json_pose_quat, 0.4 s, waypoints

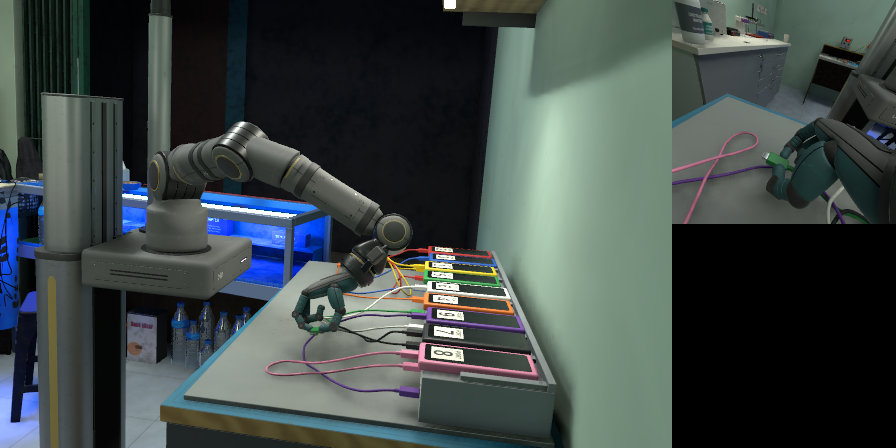R 433 -295 899, -1 -50 -86, -100 7 -3, 3, tips 15 27 90, 16 48 92, 5 38 54. Base. Camera 612 -1247 1250, -16 97 -17, 98 17 6
{"arm": {"position": [0.433, -0.295, 0.899], "rotation": [0.180, 0.657, -0.707, 0.189], "gripper": 0.003, "thumb": [0.015, 0.027, 0.090], "index": [0.016, 0.048, 0.092], "middle": [0.005, 0.038, 0.054]}, "base": [0.000, 0.000, 0.000]}

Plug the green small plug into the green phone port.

{"arm": {"position": [0.438, -0.233, 0.950], "rotation": [0.154, 0.752, -0.605, 0.210], "gripper": 0.000, "thumb": [0.015, 0.031, 0.089], "index": [0.016, 0.044, 0.090], "middle": [0.005, 0.038, 0.055]}}
